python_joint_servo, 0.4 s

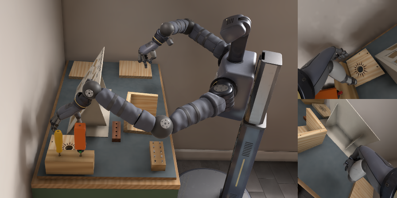R joints 102 30 -76 110 79 -79 47, 491 -8 208, 0 0 -100, 82 57 0, 0, tips 21 44 81, 18 45 124, 6 44 74, -10 40 66, -22 39 60. L joints 77 54 -44 60 54 -80 15, 657 539 152, -1 -1 -100, -94 -34 1, 88, tips 15 5 124, 21 -98 125, 4 -98 125, -12 -98 122, -28 -99 105. Torso joints 623. Base. Camera 60 1582 1093, 20 -81 -55, -95 -29 8
right.servo_j([1.772, 0.527, -1.335, 1.920, 1.380, -1.378, 0.826])
right.gripper.move(0.000)
right.move_thumb(0.021, 0.044, 0.081)
right.move_index(0.018, 0.045, 0.124)
right.move_middle(0.006, 0.044, 0.074)
right.move_ring(-0.010, 0.040, 0.066)
right.move_little(-0.022, 0.039, 0.060)
left.servo_j([1.341, 0.942, -0.767, 1.041, 0.939, -1.401, 0.262])
left.gripper.move(0.088)
left.move_thumb(0.015, 0.005, 0.124)
left.move_index(0.021, -0.098, 0.125)
left.move_middle(0.004, -0.098, 0.125)
left.move_ring(-0.012, -0.098, 0.122)
left.move_little(-0.028, -0.099, 0.105)
torso.move(0.623)
base.move(0.000, 0.000, 0.000)

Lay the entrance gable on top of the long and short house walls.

right.servo_j([1.771, 0.526, -1.334, 1.918, 1.383, -1.380, 0.824])
right.move_index(0.017, 0.046, 0.124)
right.move_little(-0.022, 0.038, 0.060)
left.servo_j([1.329, 0.825, -0.778, 0.784, 0.900, -1.229, 0.160])
left.move_thumb(0.015, 0.004, 0.124)
left.move_index(0.021, -0.097, 0.126)
left.move_middle(0.004, -0.099, 0.125)
left.move_little(-0.028, -0.099, 0.106)
